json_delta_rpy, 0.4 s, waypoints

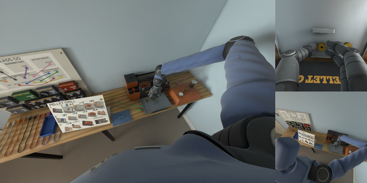R 641 -338 17, 0 0 -100, -5 100 0, 24, tips 0 -24 176, 15 22 178, -15 22 178. Base. Head -14 52. Camera 130 -27 853, 60 -15 -79, -25 -97 0

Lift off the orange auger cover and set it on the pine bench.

{"arm": {"position": {"x": 0.2, "y": -0.3, "z": 11.9}, "grip": 0.19, "thumb": {"thumb_x": 0.0, "thumb_y": -2.6, "thumb_z": 0.0}, "index": {"index_x": 0.0, "index_y": 2.4, "index_z": 0.0}, "middle": {"middle_x": 0.0, "middle_y": 2.8, "middle_z": 0.0}}}
